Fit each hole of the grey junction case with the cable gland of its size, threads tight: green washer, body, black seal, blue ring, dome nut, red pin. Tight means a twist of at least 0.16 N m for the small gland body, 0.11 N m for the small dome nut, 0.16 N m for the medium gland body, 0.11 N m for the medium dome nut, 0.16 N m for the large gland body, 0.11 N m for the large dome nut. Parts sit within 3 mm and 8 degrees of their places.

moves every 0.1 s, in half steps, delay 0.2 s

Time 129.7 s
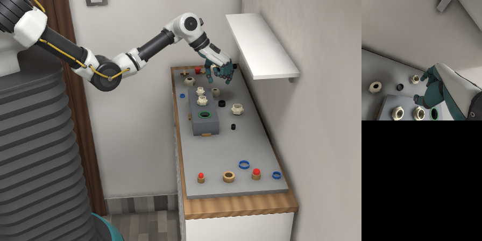C533 R526668568500600500598500478025t515519624i515575625m506543574r490540566l479539559e432644543

R527520485500458498500
R527522485502458500500
R530522487502458500500
R530522487502458500500
R528522487501460498500
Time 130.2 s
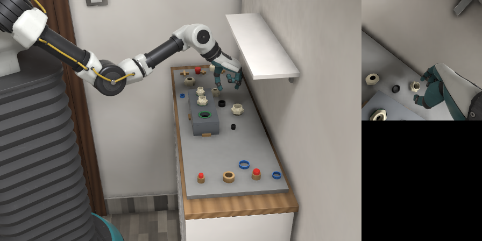C533 R534673565500600500599500514025t515519624i515575625m506543574r490540566l479539559e437644534

R524522488500466498500
R515526493500476500500
R507526496500486500500
R500520498
hold
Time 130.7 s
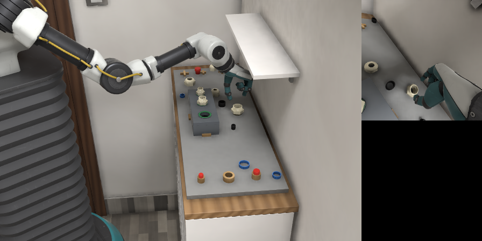C533 R541679562500600500590500543025t515519624i515576625m506543574r490540566l479539559e443639529

hold
R496496501
hold
R496506501
R498522500
R496532501
